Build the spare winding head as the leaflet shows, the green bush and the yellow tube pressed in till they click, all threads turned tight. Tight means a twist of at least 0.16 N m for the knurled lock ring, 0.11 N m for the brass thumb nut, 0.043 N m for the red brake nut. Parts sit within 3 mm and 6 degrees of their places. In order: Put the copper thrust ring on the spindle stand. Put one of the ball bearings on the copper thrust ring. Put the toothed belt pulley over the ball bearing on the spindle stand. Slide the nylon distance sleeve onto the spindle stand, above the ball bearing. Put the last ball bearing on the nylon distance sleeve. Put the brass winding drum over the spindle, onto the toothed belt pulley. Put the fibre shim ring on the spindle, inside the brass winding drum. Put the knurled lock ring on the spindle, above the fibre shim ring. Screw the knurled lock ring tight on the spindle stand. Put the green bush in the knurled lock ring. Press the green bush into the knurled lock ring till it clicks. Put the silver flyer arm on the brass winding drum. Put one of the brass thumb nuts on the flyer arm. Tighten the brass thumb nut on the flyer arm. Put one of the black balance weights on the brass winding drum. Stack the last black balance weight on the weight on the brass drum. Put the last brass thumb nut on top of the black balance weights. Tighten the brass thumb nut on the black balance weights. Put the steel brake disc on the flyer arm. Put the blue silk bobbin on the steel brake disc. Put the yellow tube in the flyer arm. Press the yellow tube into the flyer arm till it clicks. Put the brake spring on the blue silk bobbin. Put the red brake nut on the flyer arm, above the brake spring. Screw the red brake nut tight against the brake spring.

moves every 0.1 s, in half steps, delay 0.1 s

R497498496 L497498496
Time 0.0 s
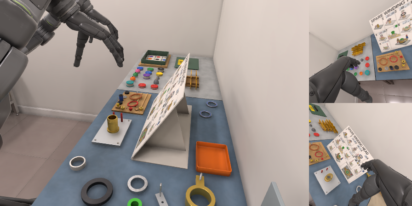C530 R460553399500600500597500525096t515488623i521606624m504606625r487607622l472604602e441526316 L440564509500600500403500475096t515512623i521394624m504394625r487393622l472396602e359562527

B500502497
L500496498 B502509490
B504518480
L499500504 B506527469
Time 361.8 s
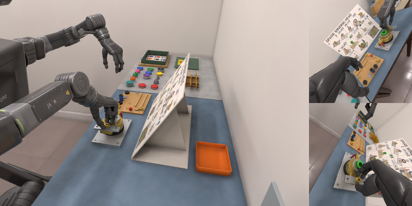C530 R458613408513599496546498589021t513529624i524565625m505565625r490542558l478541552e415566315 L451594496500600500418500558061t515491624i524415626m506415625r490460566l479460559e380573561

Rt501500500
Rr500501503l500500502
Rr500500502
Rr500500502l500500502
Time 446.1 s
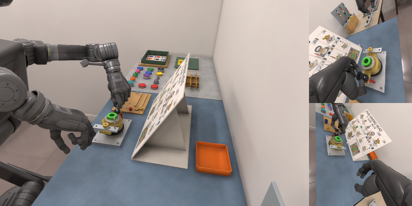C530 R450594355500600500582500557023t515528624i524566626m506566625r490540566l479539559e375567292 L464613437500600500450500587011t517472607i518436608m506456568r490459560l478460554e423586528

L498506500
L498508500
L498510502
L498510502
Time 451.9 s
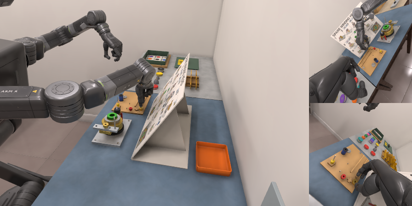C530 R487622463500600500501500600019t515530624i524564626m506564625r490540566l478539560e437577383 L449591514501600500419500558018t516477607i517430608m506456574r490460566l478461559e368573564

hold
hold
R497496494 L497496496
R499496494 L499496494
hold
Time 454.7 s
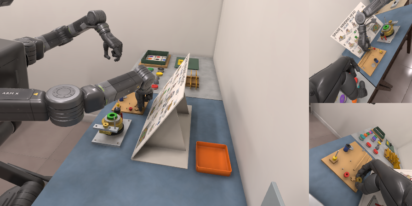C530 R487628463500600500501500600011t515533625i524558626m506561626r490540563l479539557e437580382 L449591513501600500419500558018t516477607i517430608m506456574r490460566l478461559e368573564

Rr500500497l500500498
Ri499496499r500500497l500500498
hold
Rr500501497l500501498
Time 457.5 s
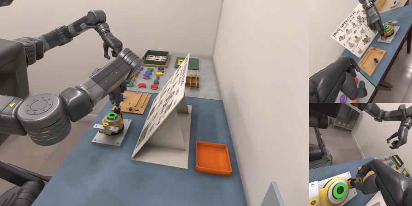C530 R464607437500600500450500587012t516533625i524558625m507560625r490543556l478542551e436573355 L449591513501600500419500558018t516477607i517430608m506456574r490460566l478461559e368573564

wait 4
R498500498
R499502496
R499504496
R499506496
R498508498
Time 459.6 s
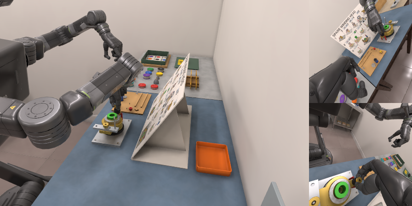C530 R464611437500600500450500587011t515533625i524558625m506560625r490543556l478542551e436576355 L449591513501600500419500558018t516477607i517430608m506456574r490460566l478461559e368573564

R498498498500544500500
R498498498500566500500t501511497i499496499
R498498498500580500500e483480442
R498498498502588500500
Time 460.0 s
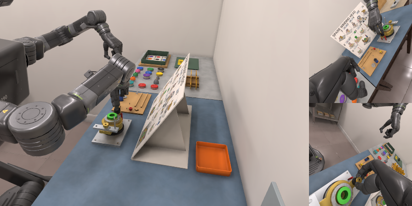C530 R464611437500600499482501598011t515533625i524558625m506560625r490543556l478542551e435575349 L449591513501600500419500558018t516477607i517430608m506456574r490460566l478461559e368573564

R496498499502590500500
R496498499500588500500t501511497i499494498
R498498500500588500500t501513496m500493497
R498498500500588500500t502514496i498493498
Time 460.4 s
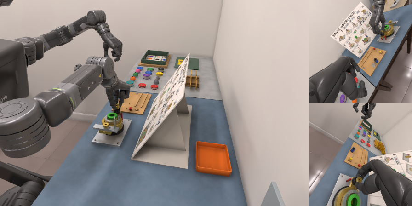C530 R464610437500600499543501590011t515533625i524558626m506560625r490543556l478542551e431568340 L449591513501600500419500558018t516477607i517430608m506456574r490460566l478461559e368573564

R498498500502588500500e505462528
R498498500502590500500
R498498498500590500500
R498500498500590502500e515474570
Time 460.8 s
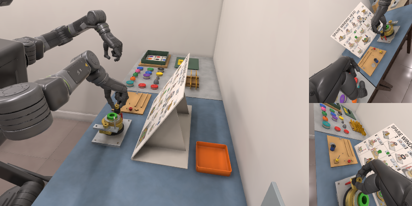C530 R464610437500600500588500548011t515534625i523558626m506560625r490543556l478542551e432560344 L449591513501600500419500558018t516477607i517430608m506456574r490460566l478461559e368573564

R498500500500590502500
R498500500498590500500
R498498498498590500500
R498500498498590500500e506494586
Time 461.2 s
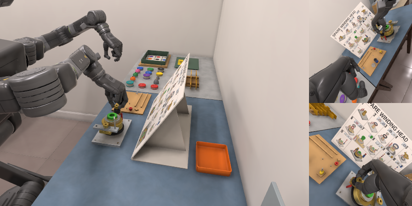C530 R464611437500600500599500487011t515534625i523558626m506561625r490543556l478542551e435556358 L449591513501600500419500558018t516477607i517430608m506456574r490460566l478461559e369573564

R498500498498590502500e496472588
R498500498498590502500e488460588
R498498498500588500500
R498498498500588500500t502512496
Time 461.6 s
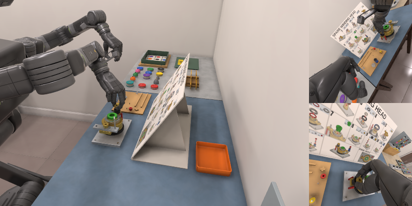C530 R464611437500600500572500431011t515534625i524558626m506560625r490543556l478542551e435552375 L449591513501600500419500558018t516477607i517430608m506456574r490460566l478461559e369573564

R498500498500586500500t502513496i499493497m500492497e495520562
R498500498500574500500e490502557
R496500499500558500500t501510497i499495498m500494498e488490543
R496498499500534500500t500503499i499498500m500498499
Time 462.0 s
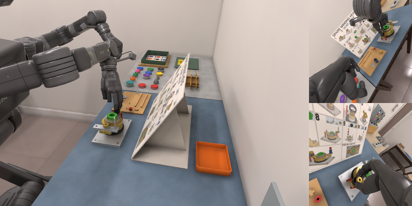C530 R464611437500600500524500403011t515534625i524558625m506560625r490543556l478542551e434553388 L449591513501600500419500558018t516477607i517430608m506456574r490460566l478461559e369573564

Rt500499500i499500500m500501500
R498500498500502500500t500499500i499501500m500501500
Rt500498500i500502500m500502500
R498498498502500500500t500498500i500502500m500502500
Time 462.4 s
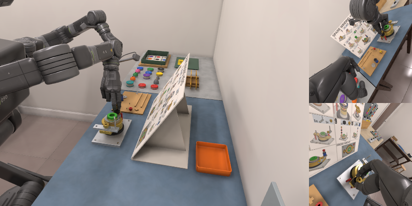C530 R464611437500600499514500401014t515532625i524560626m506562626r490543556l478542551e433552391 L449591513501600500419500558018t516477607i517430608m506456574r490460566l478461559e369573564

Rt500496500i500506500m500505500r500499501l500499501
Ri500505499m500504500r500500503l500500503
R499498496500500500500t500498500m500501500r500498506l500499504
Ri500500499r500499503l501497504
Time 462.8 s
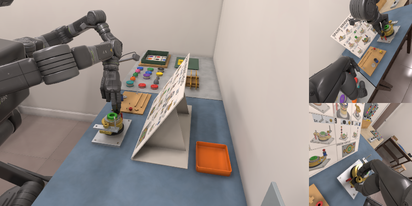C530 R464611437500600500514500401023t515528625i524566625m506567626r490543558l478541553e433552390 L449591513501600500419500558018t516477607i517430608m506456574r490460566l478461559e369573564

Ri500499500r500497504l501498504
R498498498500496500500m500499500r500499505l501499504
R498498498500474500500
R498498498500446500500r500500502e507500470
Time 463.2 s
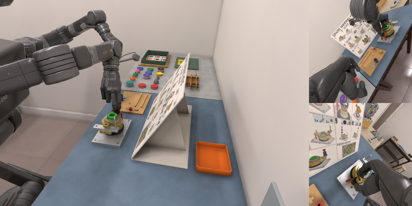C530 R464611437500600500516500401022t515528625i524565625m506565626r490540565l479539559e433552390 L449591513501600500419500558018t516477607i517430608m506456574r490460566l478461559e369573564

R497496496500418500500
R498498498500398500500e504478434
R498496498502390500500e496460425
R495498497500388500500
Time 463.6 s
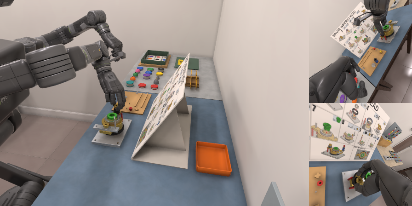C530 R464611437500600500570500429022t515528625i524565625m506565626r490540566l479539559e434550380 L449591513501600500419500558018t516477607i517430608m506456574r490460566l478461559e369573564

R495496497500388500500
R497498496500386500500
R499498496502388500500
R499498496502390500500
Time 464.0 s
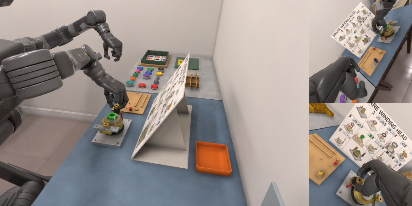C530 R464611437500600499600500501022t515528625i524565625m506565626r490540566l479539559e433548361 L449591513501600500419500558018t516477607i517430608m506456574r490460566l478461559e369573564

R498498498500396500500e487528421
R498498498500402500500
R500498498502408502500
R501500496502412502500
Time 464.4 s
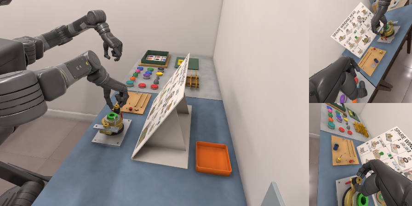C530 R463611437500600499574501567022t515528625i524565625m506565626r490540566l479539559e430553344 L449591513501600500419500558018t516477607i517430608m506456574r490460566l478461559e368573564

R502498498502416500500
R500498498500416500500e509538502
R500498498500416500500
R500498498500414500500
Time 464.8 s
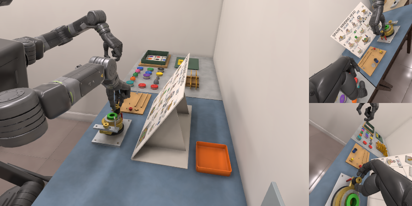C530 R464611437500600499523501597022t515528625i524565625m506565626r490540566l479539559e431562340 L449591513501600500419500558018t516477607i517430608m506456574r490460566l478461559e368573564

R498498498500402500500e523542557
R498498498500392500500
R498498500502386500500
R498498498502386500500e519508614
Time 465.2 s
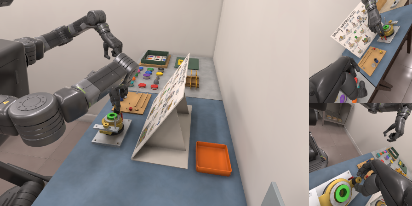C530 R464610437500600500455500589022t515528625i524565625m506565626r490540566l479539559e435570351 L449591513501600500419500558018t516477607i517430608m506456574r490460566l478461559e368573564

R498498498500386498500
R498498498500392498500t500502500m500499500e501480624
R498498498498408498500t500506499i500498500m500497499e494472609
R499496496498432498500t500501500i499500500m500499500
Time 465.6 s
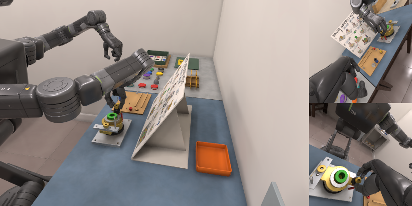C530 R464611437499600501405499532021t515529625i524565625m506565626r490540566l479539559e438570374 L449591513501600500419500558018t516477607i517430608m506456574r490460566l478461559e368573564

R499498496498462498500t500501500i500499500
Ri500499500
hold
hold
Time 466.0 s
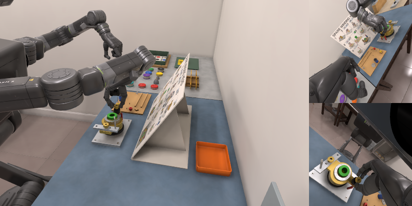C530 R464611437499600501400499508019t515530625i524564625m506564625r490540566l479539559e437568384 L449591513501600500419500558018t516477607i517430608m506456574r490460566l478461559e369573564

hold
hold
hold
R498498498
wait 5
Rt500506500i500495500m500495500
hold
R498498498500502500500t500501500i500495500m500494500
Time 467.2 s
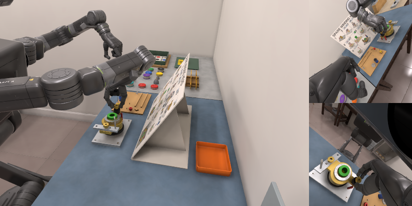C530 R464611437500600500400500509016t515531625i524562625m506563626r490540566l479539559e437568384 L449591513501600500419500558018t516477607i517430608m506456574r490460566l478461559e368573564

R498498498500506500500t500504499i500498500m500499500
R497498496500522500500t501509497i499496498m500497498
R497500496502542500500t501514496i499494498m500496497r500500497l500500498e508500454
R497498496502566500500t502517495i499493498m500494497l501500497
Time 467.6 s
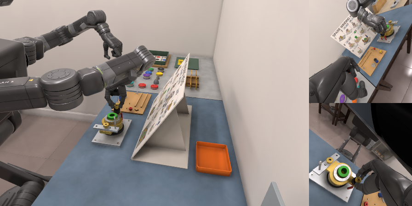C530 R464611437500600500401500515013t515532625i524560626m506560626r490540566l479539559e437568383 L449591513501600500419500558018t516477607i517430608m506456574r490460566l478461559e368573564

R497498496500580500500r500500497
R497498496500588500500r500500497l501501497e499504405
R495498497500590500500r500500497
R495498497502590500500t504515495r500500497l500500498e487490407
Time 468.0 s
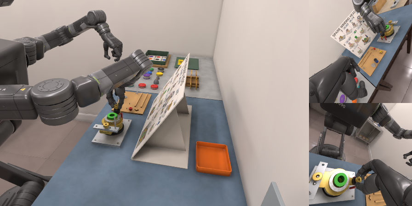C530 R464611437500600499422501562011t514533625i524560626m507559625r490540562l479539556e438568366 L449591513501600500419500558018t516477607i517430608m506456574r490460566l478461559e369573564

R496498499502588500500r500500497l500500498
R496498499502588500500
R496498499502588500500e478460439
R496498499502590500500t505515495i498493497r500501499l500501498
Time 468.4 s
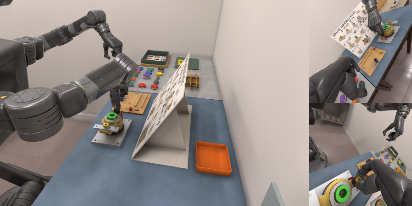C530 R464611437500600499473501596012t514533625i524560626m507559625r490540558l479540553e434565348 L449591513501600500419500558018t516477607i517430608m506456574r490460566l478461559e368573564

R496498499500588500500
R494498499500582500500e477416494
R494498501500578498500r499501499l500501499
R494498501500574498500e476410527
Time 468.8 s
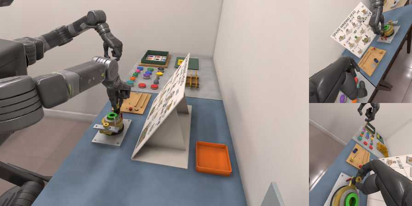C530 R464611437499600499534501594012t514533624i524560625m507559625r491541557l479541551e429552341 L449591513501600500419500558018t516477607i517430608m506456574r490460566l478461559e368573564

R494498501500574500500e486436535
R496498501500576500500t505515496r500502499
R496498501500582498500
R496498501500586498500
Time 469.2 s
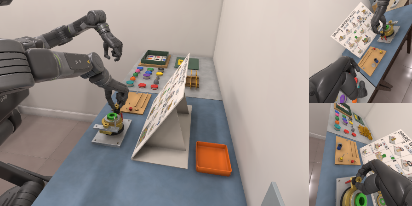C530 R464611437499600500577501564012t514533624i524560625m507560625r490542556l478541551e426538348 L449591513501600500419500558018t516477607i517430608m506456574r490460566l478461559e368573564

R496498503500588498500e500470577
R496498503500588498500
R496498503498588498500
R498498502498588500500e499490592
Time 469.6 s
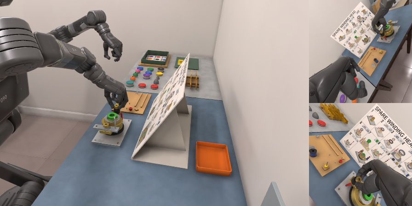C530 R463611436500600500600500507012t515534625i524561625m507560625r490543556l478541551e426532362 L449591513501600501419500558018t516477607i517430608m506456574r490460566l478461559e368573564

R498498502500590500500
R498498502500590498500e516536574
R498498502498588500500e535578555
R500498502498588500500e539596546
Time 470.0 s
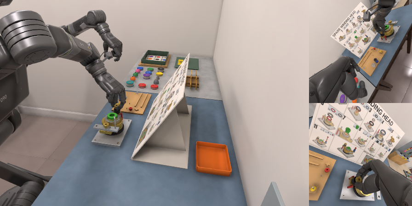C530 R463611437500600501585500447012t515534625i524561625m507559625r490543556l478541551e427534377 L449591513501600500419500558018t516477607i517430608m506456574r490460566l478461559e368573564

R500498500500590500500e531598547
R498498500500586500500
R498498498498572500500
R498498498498554500500t502509497i499494498m499496498e493508538
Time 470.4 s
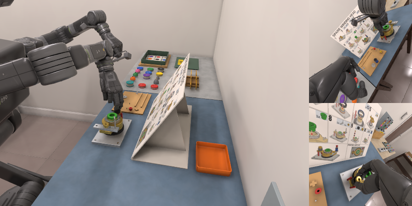C530 R464611437500600501538501408011t516534625i524561625m507559625r490543556l478541551e433551386 L449591513501600500419500558018t516477607i517430608m506456574r490460566l478461559e369573564

R498498498500530500500t500502500i500499500m500499500
Rt499500500i500501500m500501500
R497498496500502500500t500499500i500501500m500502500
Rt500498500i500502500m500502500
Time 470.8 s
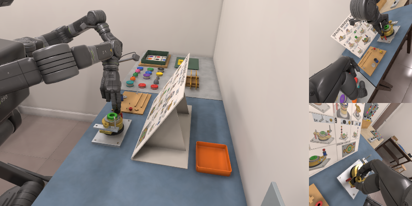C530 R464611437500600500514500401014t516532625i524562626m507560625r490543556l478541551e433552390 L449591513501600500419500558018t516477607i517430608m506456574r490460566l478461559e369573564

Ri500503500m500503500
Rt500496500i500503500m500504500
Ri500501500r500500501l500500501
Rt500498499r500498504l500499503
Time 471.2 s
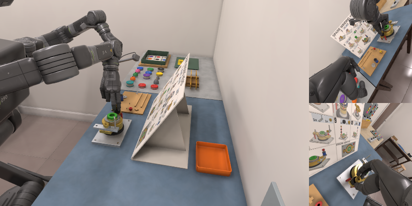C530 R464611437500600500513500401020t516530625i524565626m507563625r490543556l478541551e433552390 L449591513501600500419500558018t516477607i517430608m506456574r490460566l478461559e369573564

Rr500499503l501497504
R498498498500482500500t499501500r500498506l501498505
R498498498500454500500t499501500e505500475
R498498498500424500500r500500504
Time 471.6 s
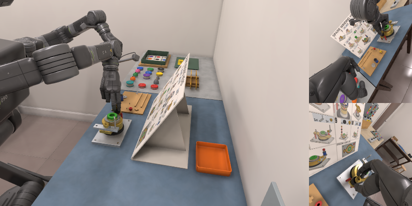C530 R464611437500600500517500402022t516528624i524565626m507565625r490541560l479539555e433552390 L449591513501600500419500558018t516477607i517430608m506456574r490460566l478461559e369573564

R498498498500402500500r500500502l500500502
R497496496502392500500r500500502e499466429
R497496496502388500500r500500502l500500502
R497496496500388500500
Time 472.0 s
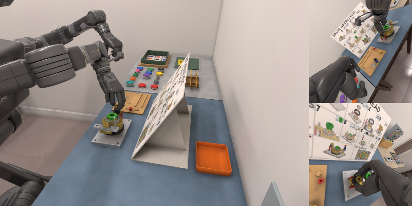C530 R464611437499600500573500431021t515529624i524565626m507565625r490540565l478539558e434548378 L449591513501600500419500558018t516477607i517430608m506456574r490460566l478461559e369573564

R498498498500388500500r500500501
R498498498500388500500
R497498496502388500500
R499498496502392500500e487530409
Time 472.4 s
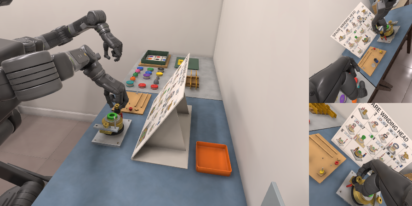C530 R463611437500600499600501504021t515529624i524565626m507565625r490540566l478539559e433549358 L449591513501600500419500558018t516477607i517430608m506456574r490460566l478461559e368573564

R499496496502400500500
R500498498500408500500
R500498498500412500500
R500498498502416500500
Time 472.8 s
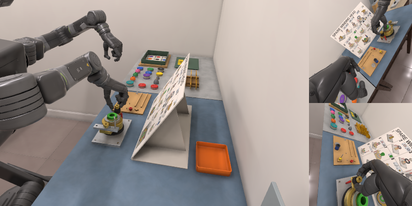C530 R463611437500600499572501570022t515529624i524565626m507565625r490540566l478539559e430555342 L449591513501600500419500558018t516477607i517430608m506456574r490460566l478461559e369573564

R500498498502416500500e506538497
R500498498500416500500
R500498498500414500500e516540530
R500500498500404500500
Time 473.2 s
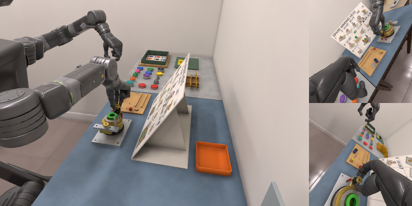C530 R464611437500600499521501598021t515529624i524565626m507565625r490540566l478539559e431563341 L449591513501600500419500558018t516477607i517430608m506456574r490460566l478461559e368573564

R500498498500394500500
R498498498500388500500
R498498498502386500500e520508610
R498498498502386500500
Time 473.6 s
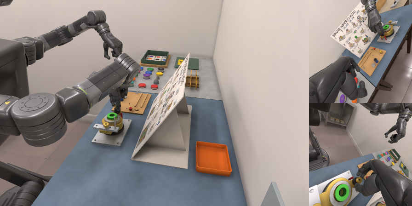C530 R464611437500600499451500587021t515529624i524565626m507565625r490540566l478539559e436572354 L449591513501600501419500558018t516477607i517430608m506456574r490460566l478461559e368573564

R498496498500388498500t500502500i500498500m500498500
R496498499498402498500t500505499i499497499m500498499r500500499e497478614
R498498498498422498500t500501500i500499500m500499500r500499500e491470591
R500496498498454498500r500499500
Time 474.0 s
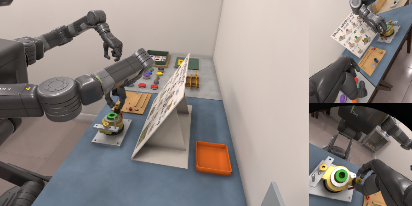C530 R464611437499600501404499529019t515529625i524563625m506564625r490540566l478539559e438570377 L449591513501600500419500558018t516477607i517430608m506456574r490460566l478461559e368573564

Rr500500501
R497498496499496496500t499502500
R497498496
hold
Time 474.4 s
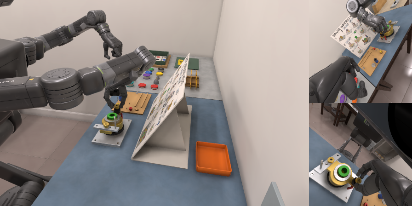C530 R464611437500600500400500509020t515529625i524564626m507564625r490540567l478539559e437567384 L449591513501600500419500558018t516477607i517430608m506456574r490460566l478461559e369573564

Rt500502499r500500499
Ri500494500m500495500
R500498498
R500498498500502500500t500501500i500493500m500495500
Ri500493500m500499500
